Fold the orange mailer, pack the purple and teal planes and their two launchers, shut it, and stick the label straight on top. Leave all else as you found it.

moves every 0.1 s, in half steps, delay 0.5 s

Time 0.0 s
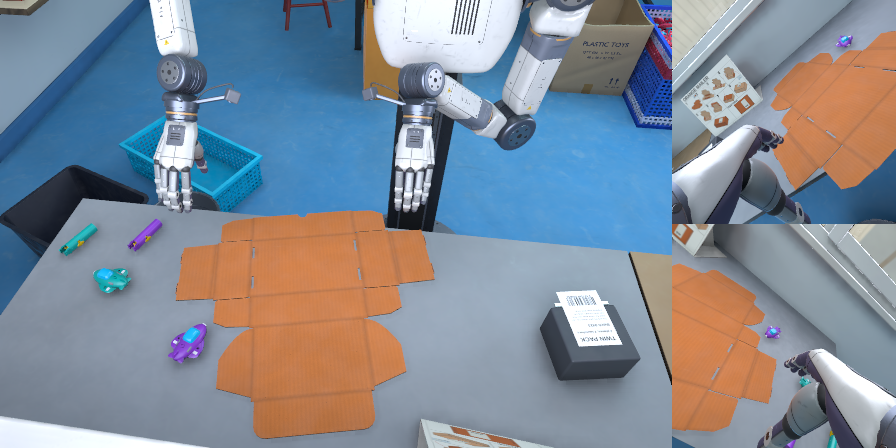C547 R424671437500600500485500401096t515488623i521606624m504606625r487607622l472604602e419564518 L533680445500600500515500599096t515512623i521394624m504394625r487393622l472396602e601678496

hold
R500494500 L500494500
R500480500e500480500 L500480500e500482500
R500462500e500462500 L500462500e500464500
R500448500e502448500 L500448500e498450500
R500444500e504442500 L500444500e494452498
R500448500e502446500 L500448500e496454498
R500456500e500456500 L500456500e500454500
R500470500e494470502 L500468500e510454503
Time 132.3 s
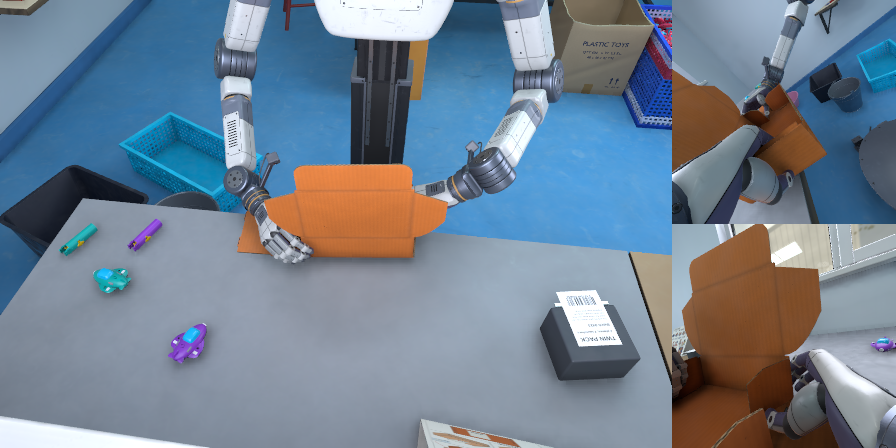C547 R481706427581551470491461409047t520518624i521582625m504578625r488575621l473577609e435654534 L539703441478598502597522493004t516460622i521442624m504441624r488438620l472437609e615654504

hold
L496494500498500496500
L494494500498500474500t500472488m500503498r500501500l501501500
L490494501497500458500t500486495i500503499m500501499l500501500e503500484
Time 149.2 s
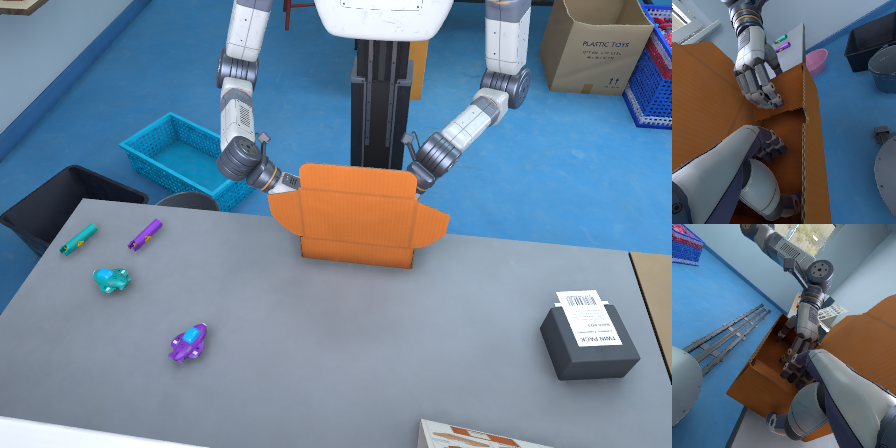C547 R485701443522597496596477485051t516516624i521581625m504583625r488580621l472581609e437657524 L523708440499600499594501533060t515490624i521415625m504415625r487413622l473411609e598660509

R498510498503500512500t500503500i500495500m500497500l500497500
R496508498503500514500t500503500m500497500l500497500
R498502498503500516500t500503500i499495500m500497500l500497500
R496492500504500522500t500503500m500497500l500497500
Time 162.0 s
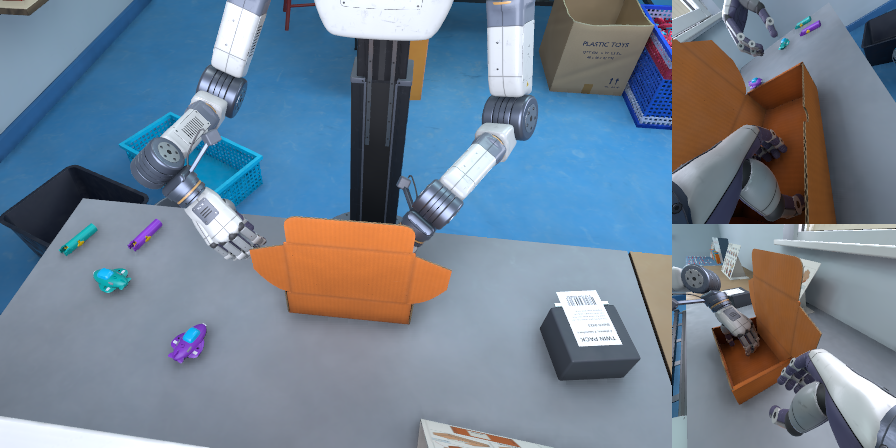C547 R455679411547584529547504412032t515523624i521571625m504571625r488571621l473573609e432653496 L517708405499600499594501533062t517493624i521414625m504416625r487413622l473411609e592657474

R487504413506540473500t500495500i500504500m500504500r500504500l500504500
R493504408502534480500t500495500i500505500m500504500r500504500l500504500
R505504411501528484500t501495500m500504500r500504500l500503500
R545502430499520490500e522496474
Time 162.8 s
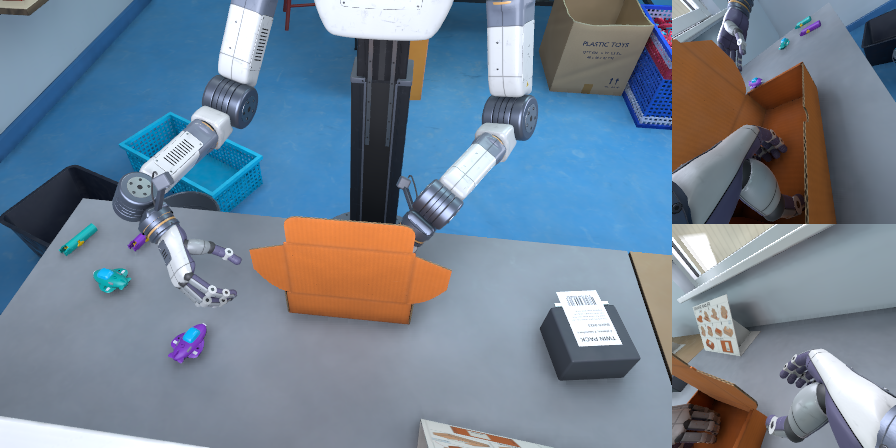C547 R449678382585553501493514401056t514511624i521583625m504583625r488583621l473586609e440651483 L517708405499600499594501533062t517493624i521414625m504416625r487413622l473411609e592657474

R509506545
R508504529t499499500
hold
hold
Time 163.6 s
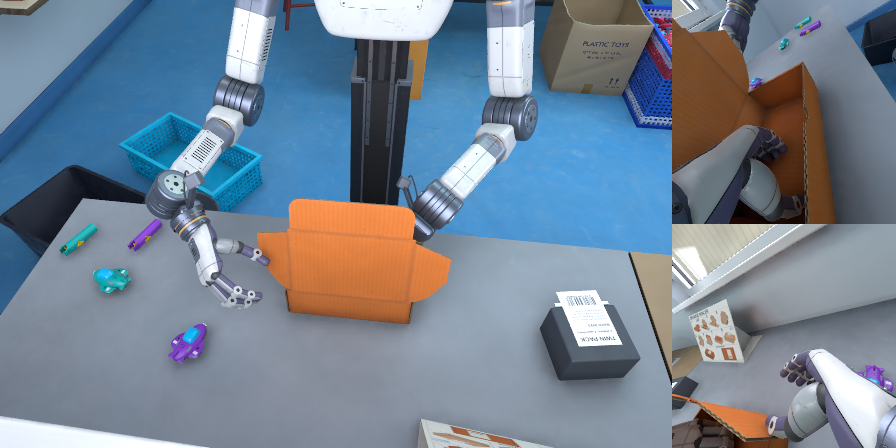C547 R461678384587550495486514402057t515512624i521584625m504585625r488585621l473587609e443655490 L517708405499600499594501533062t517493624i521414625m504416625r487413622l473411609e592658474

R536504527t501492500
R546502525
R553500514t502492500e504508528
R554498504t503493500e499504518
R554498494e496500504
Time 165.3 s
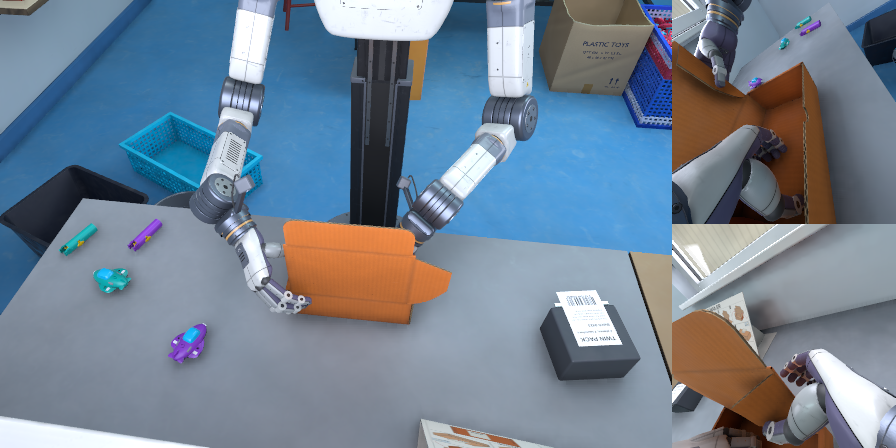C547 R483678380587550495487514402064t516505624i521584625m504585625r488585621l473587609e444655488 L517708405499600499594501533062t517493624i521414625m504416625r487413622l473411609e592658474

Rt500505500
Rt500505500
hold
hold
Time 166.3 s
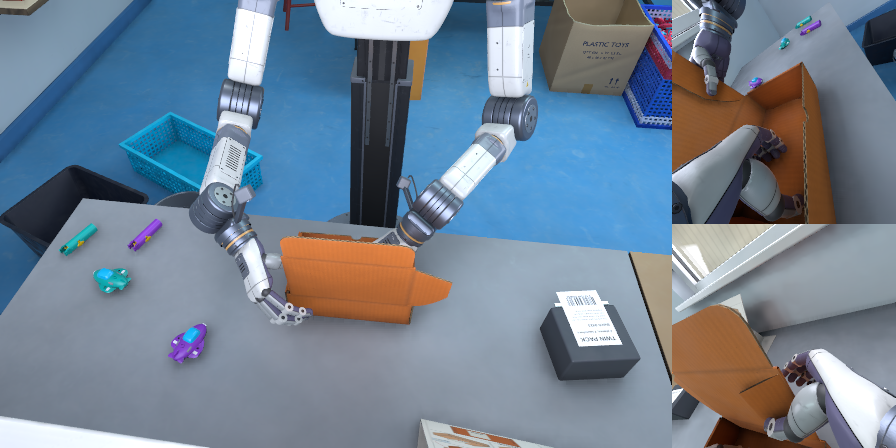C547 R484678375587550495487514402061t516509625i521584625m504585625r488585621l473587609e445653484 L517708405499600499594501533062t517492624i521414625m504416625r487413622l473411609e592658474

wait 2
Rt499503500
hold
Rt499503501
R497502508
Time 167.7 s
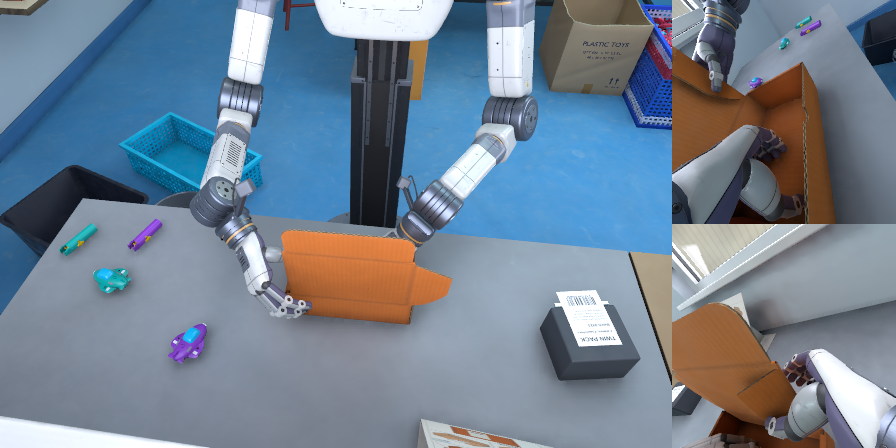C547 R483678380586550495486514402058t515511625i521584625m504585625r488585621l473587609e443655489 L517708405499600499594501533062t517492624i521414625m504416625r487413622l473411609e592658474

hold
Rt500499500
R494502504
R464502529498492504500
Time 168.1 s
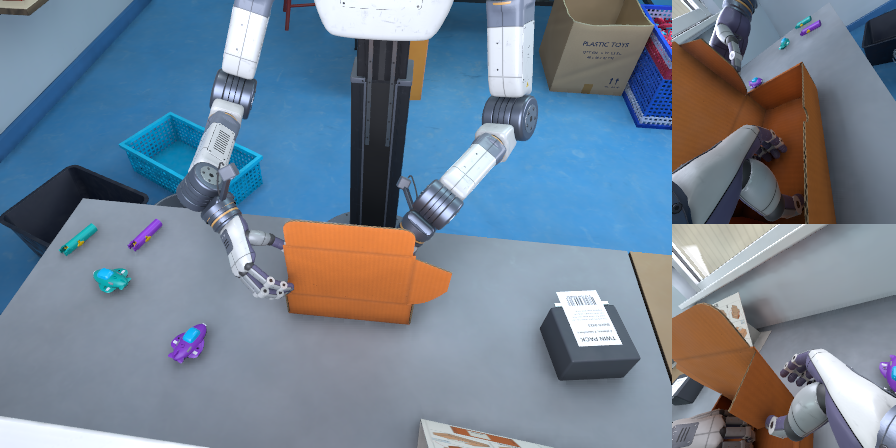C547 R474678389586550495486514402058t514512625i521584625m504585625r488585621l473587609e438656498 L517708405499600499594501533062t517492624i521414625m504416625r487413622l473411609e592658474

R434504559497482512500i500499500r500499500
R444504581492466527500i499500500m500499500
R481502590487450541500i500499500m501500500 L504508500
R513500589486442547500m500499500 L504468504502496500500
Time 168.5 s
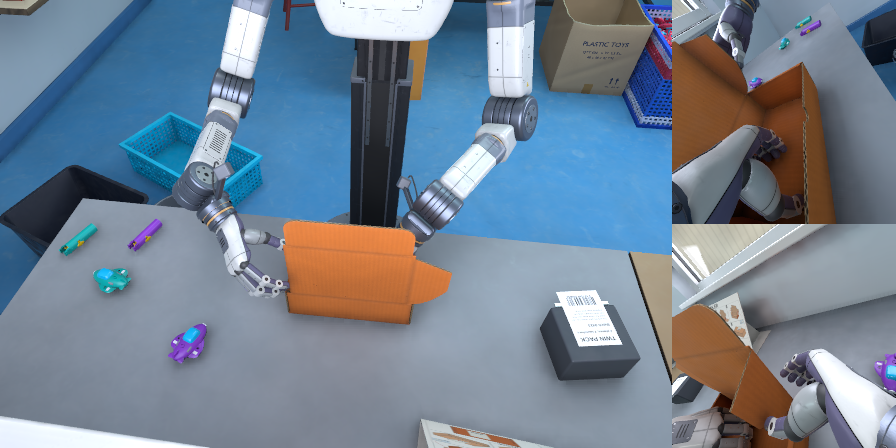C547 R473678390587550495486514402060t515510625i521584625m504585625r488585621l473587609e437655498 L517708405499600499594501533062t517492624i521414625m504416625r487413622l473411609e592658474

R525500586486438551500 L504420506t498498500i500501500m500500501r500505500l500505500
R534502578484440549500 L506380504502494500500t500489500i500506500m500504499
R545504565478440550500 L518378505504492500500t501481499i500510500m500506499r500506500l500505500
R565508533471440546500i500501500 L554406504516484503500t500496500i500505500m500505500
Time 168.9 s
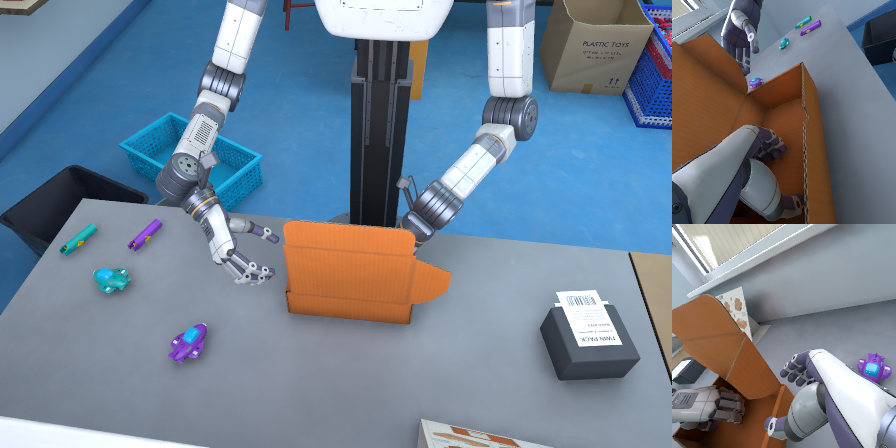C547 R465679398584554500493512401060t515510625i521584625m504585625r488585621l473587609e429653504 L517708405499600499594501533062t517492624i521414625m504415625r487413622l473411609e592658474

R584512502465442545500m500501500r500501500 L594438501527474508500t500495500i500505500m500504500r500504500l500504500
R602516476461444541500 L622466499535468511500t499505500i500501500m500503500
R606522464459446537500t500498500i500502500m500502500r500502500l500502500 L622476501535468511500t499503500m500502500e556490526
R589550455464454529500 L585486504525478506500
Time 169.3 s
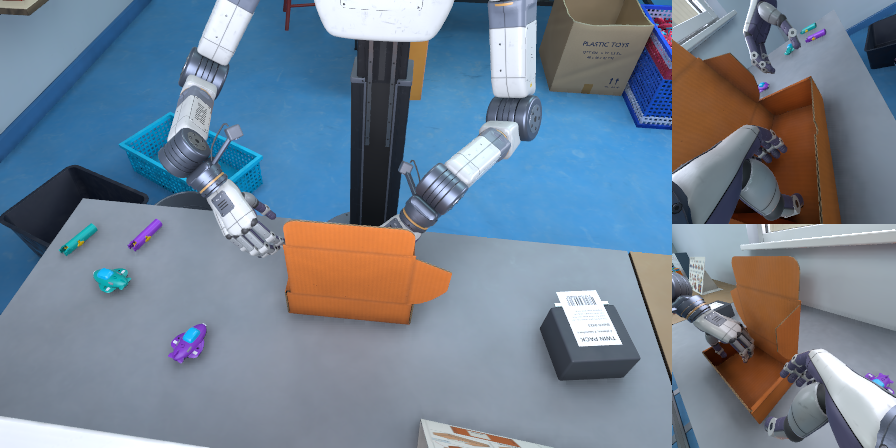C547 R467680417554581523532505406059t515510625i521583625m504584625r488584621l473587609e420648509 L518695405499600500593501536058t515489624i521416625m504416625r487417622l473416610e594657473

R559580453473468520500t500498500i500502500m500502500r500502500 L532494504512490503500
R527598460485482511500 L502500500
R508594469
R499576484
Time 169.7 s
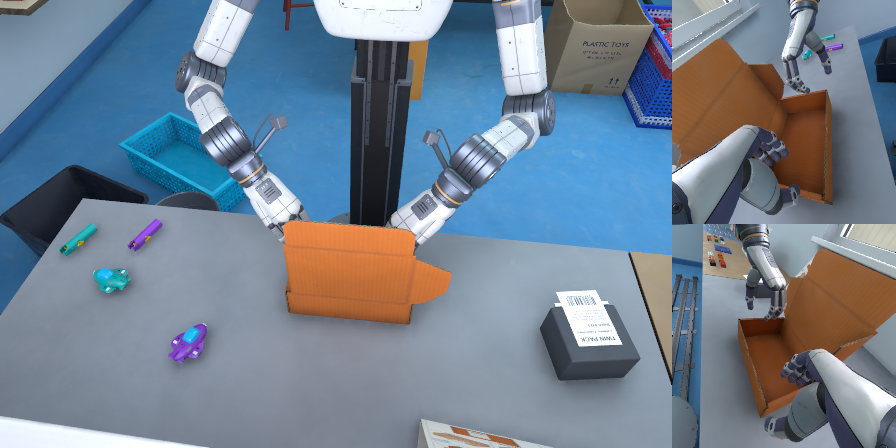C547 R480683420518597517565501424060t515510625i521584625m504584625r488585621l473587609e421648502 L533681406494599514587499549042t515480624i521423625m504422625r487422622l473420609e603655474

R500558494
R500542500
R498530500 L504500498502498502500r500503500l500503500
L529500482515484511500t501493500i500503500m500502500
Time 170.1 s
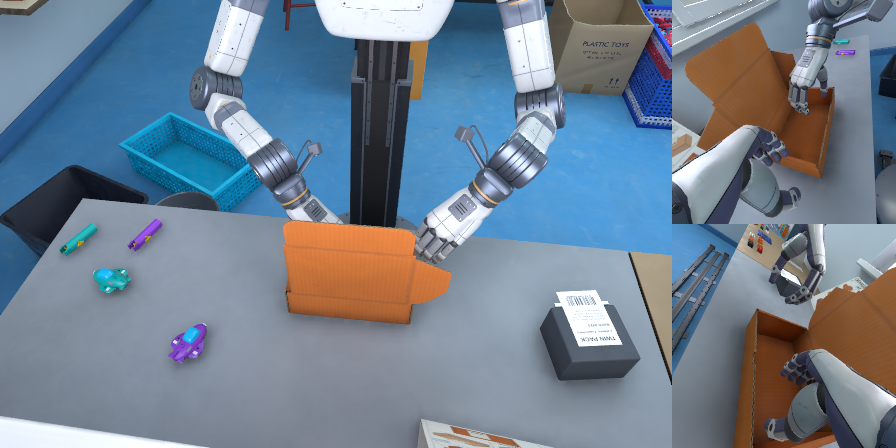C547 R492696411500600501582500442064t515508625i521586625m504586625r487587621l473589609e430651493 L543679407489596524582495557045t515483624i521423625m504423625r487422622l473421609e607654476

Rt500501500 L555500464530468522500t500496500i500504500m500504500r500504500l500503500
L572502446540456531500t500497500i500504500m500505500l500502500
Ri499500500 L566502439541450535500t500495500i500503500m500502500r500499500l500499500
R496516502 L545502428537448535500t500502500i500499500m500499500r500499500
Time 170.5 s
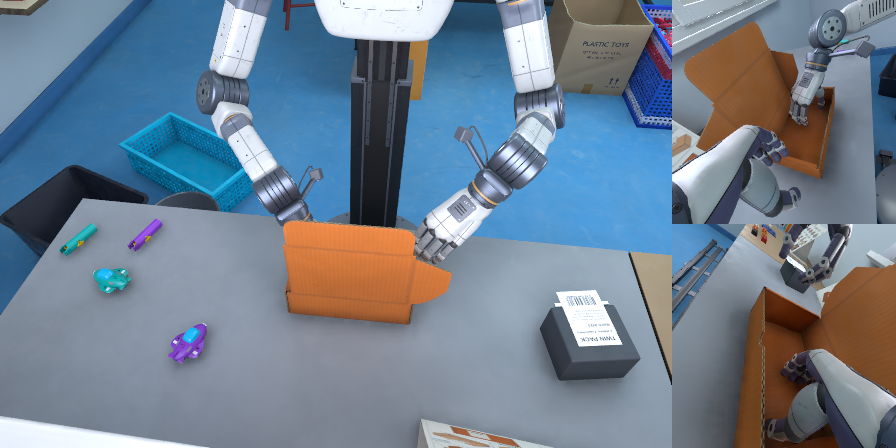C547 R492708408500600500582500442064t515507625i521586625m504586625r487587621l473589609e434652492 L543679407489596524582495557045t515483624i521423625m504423625r487422622l473421609e607654476

Rt500502500m500501501 L522502420531446536500t500506500i500495500m500495500r500496500l500496500
L506502415527448534500
L497502414524450530500t500506500i500494500m500495500r500495500l500495500
Rt500503500 L493504414518456527500t500504500m500496500r500496500
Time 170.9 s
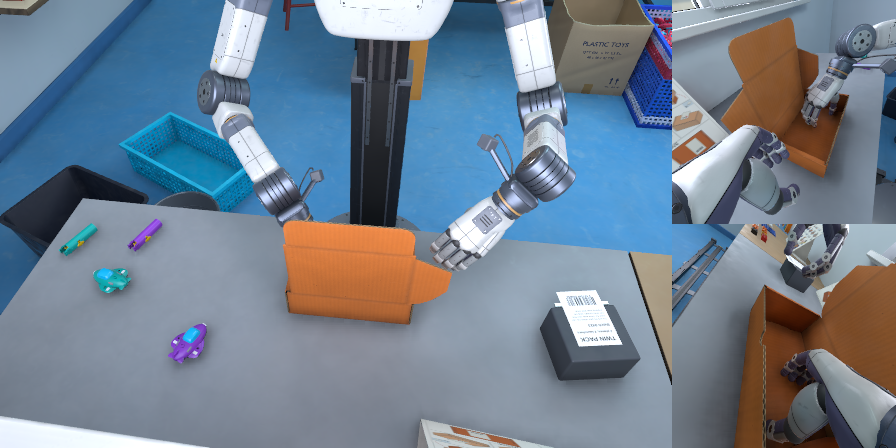C547 R493708408500600499582500442065t515506624i521586625m504586625r487587621l473589609e434652492 L551678402472589535572495570037t515479624i521427625m504426625r487426622l473424609e608653475

L489504413514460523500t500505500i500495500m500495500r500494500l500495500
Ri500501500 L483504411509464519500t500505500i500496500m500496500l500496500
Rm500502501 L469504414505470516500i500496500m500496500r500496500l500497500
Rt500504500 L438504445503480510500m500498500
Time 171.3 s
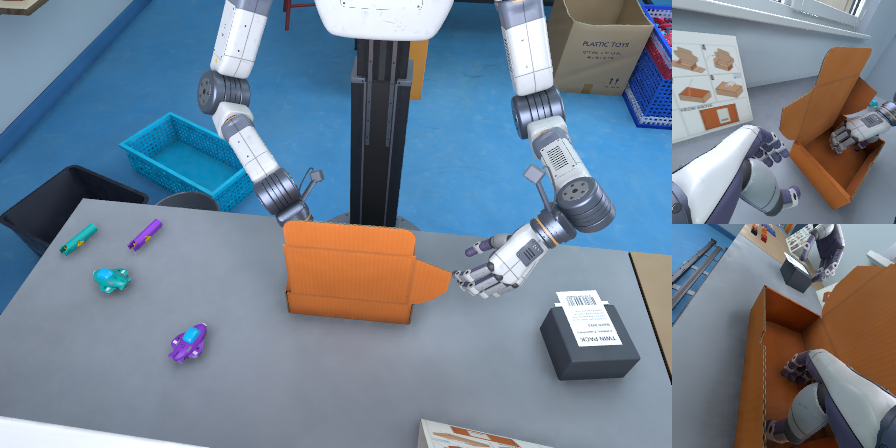C547 R493708408500600499582499442065t515506624i521586625m504586625r487587621l473589609e434652492 L556678390443572539549492587042t515482624i521424625m504424625r487424622l473421609e604654471

L414502480500488506500e468506502
Rt499504500 L435502519
L477502538
Rt499505500 L498504548t506503501
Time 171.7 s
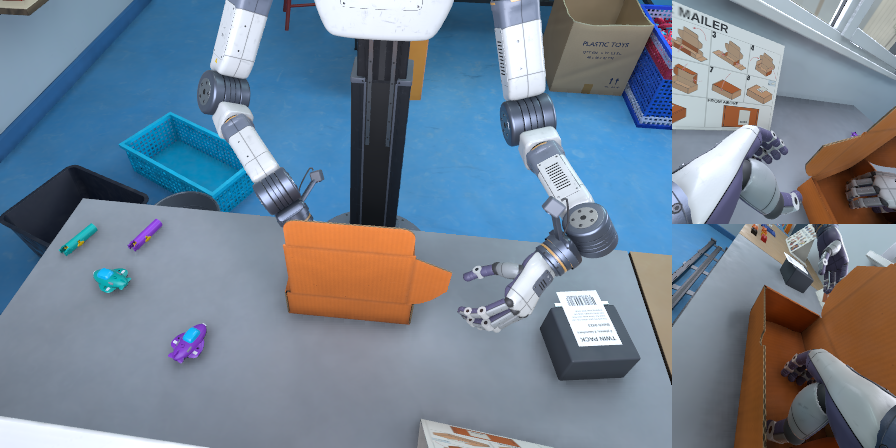C547 R493708408500600499582499442065t515506624i521586625m504586625r487587621l473589609e434652492 L554677371420554525521487597055t515488624i521418625m504417625r487417622l473414609e596653464

Rt499505501 L496504552t507503501
Rm501503501 L486504551
Ri500499500 L479504546t501500500e513514545
L471502538t499499500e519508535
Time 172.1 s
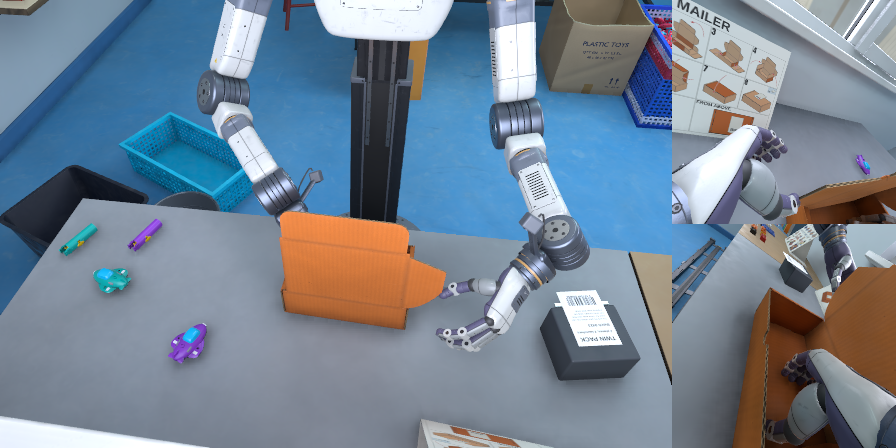C547 R492708408500600499582499442065t516506624i520587625m503585625r487587621l473589609e434652492 L542678365415549518513486598058t510489624i521415625m504416625r487415622l473413609e590653462

Rt500504500 L464502531t498499500e512506527
L456500521e495506516
L451500512e494502504
L448498500e499498492
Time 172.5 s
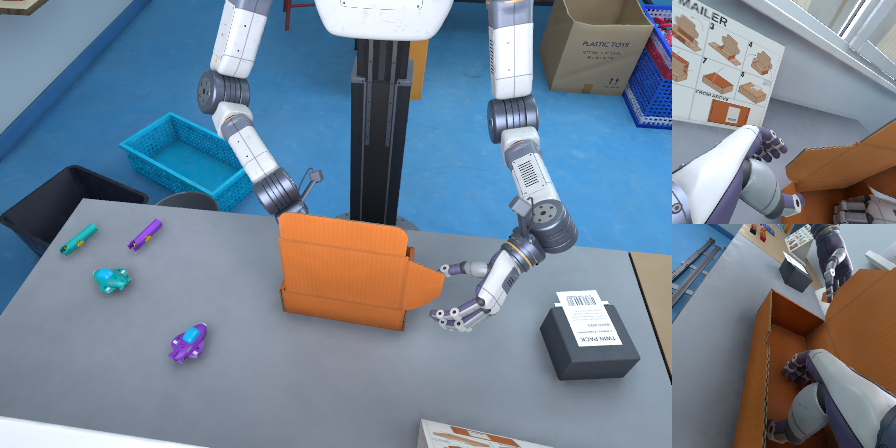C547 R492708408500600499581499442065t515507624i521587625m503586625r487587621l473589609e434652492 L541678375415549517512487598061t517491624i521415625m504416625r487415622l473413609e592657472

Rm501502501 L449498490e493496483
L452498480e482496473
Rt500505500 L452500476e485492467
L456502471e495488460
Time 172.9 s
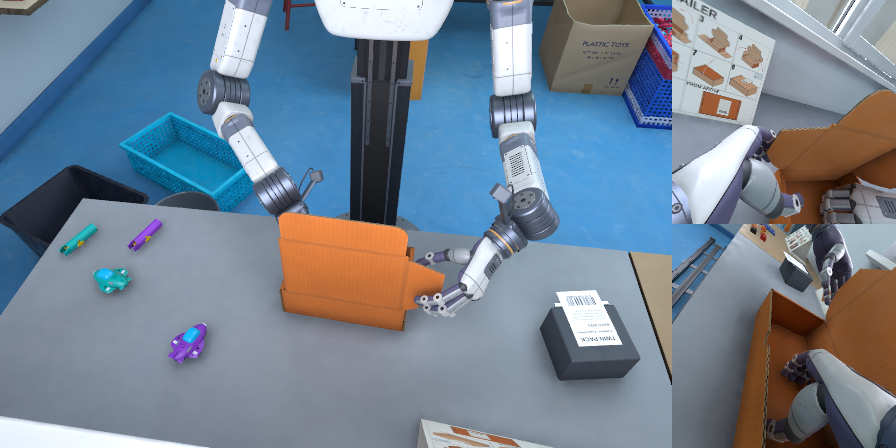C547 R492708408500600499581499442065t515507625i521586625m504586625r487587621l473589609e434652492 L534678381415549517512487598060t515491624i521415625m504416625r487414622l473413609e593658477

Ri501501500 L464502469e495488460
Rm502503501 L474504470r501501500l499500500
Rt502506500m502503501 L480502471r500501500
L484502477
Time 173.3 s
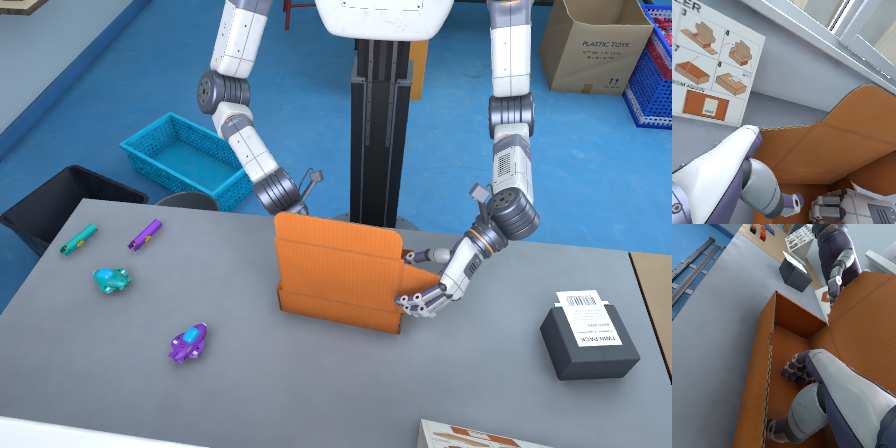C547 R492708408500600498581499442065t514507624i520586625m504586625r487587621l473589609e434652492 L526677380414549517512487598060t515491624i521415625m504416625r487414622l473413609e592658475

L487502481e498490478
Rt503506500 Le505492486
hold
Rt504506500m500502501
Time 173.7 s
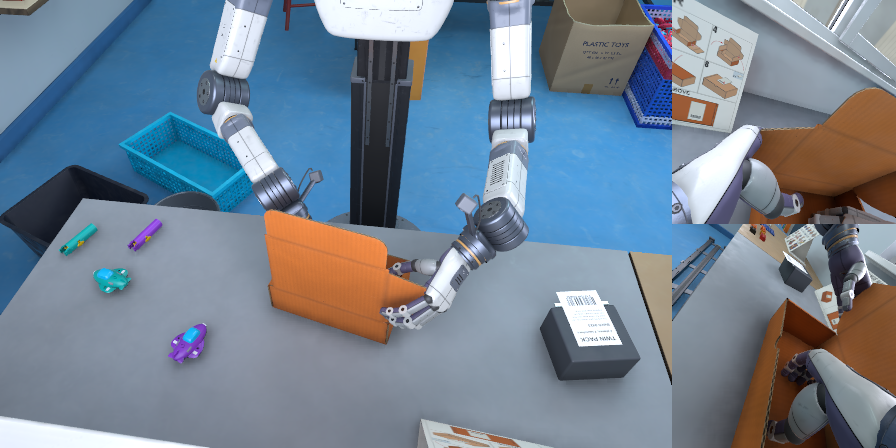C547 R492708408500600498581499442066t513506624i521587625m504586625r487587621l473589609e434653492 L520677374414548517512487598060t515491624i521415625m504416625r487415622l473413609e591656468

Rt504506501
hold
Rt505506501
hold
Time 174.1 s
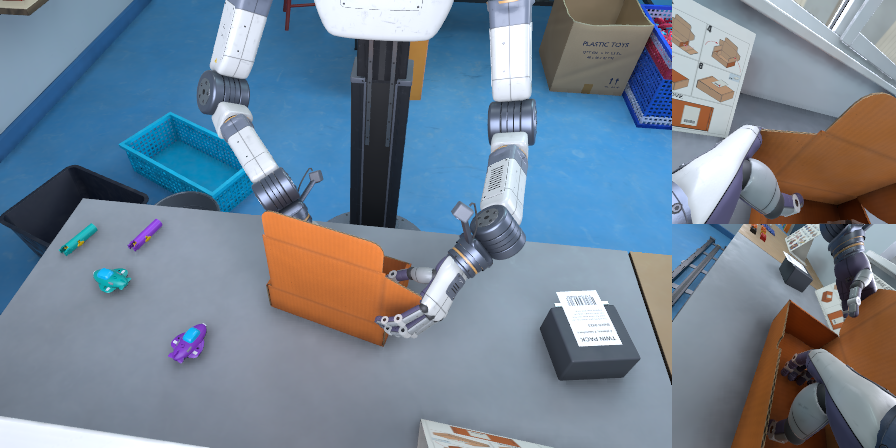C547 R492708408500600499582499442065t513507624i521587625m505587625r487587621l473589609e434652492 L518677370414548517512487598060t515491624i521415625m504416625r487415622l472413609e590654464

hold
Rt506505500
Rm500502501
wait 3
Rm499502501
hold
hold
Rt505504500
Rt505504501 L498502502
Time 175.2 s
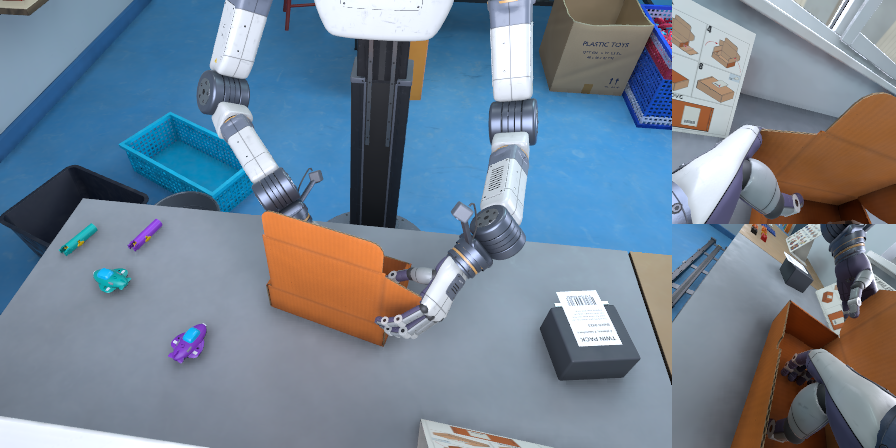C547 R492708408500600499582499443064t515508624i521587625m504587625r487587621l473589609e434652492 L518677370414549517512487598060t515491624i521415625m504416625r487415622l472413609e590654464

Rm500502501 L506500520
L517500541
Rt505503500 L532500552500500498500
Rt504503500 L546502551
L557504538l501501500
Rm499502501 L562506523
Rt502503500 L547506508
Rt501502500 Lr500504500
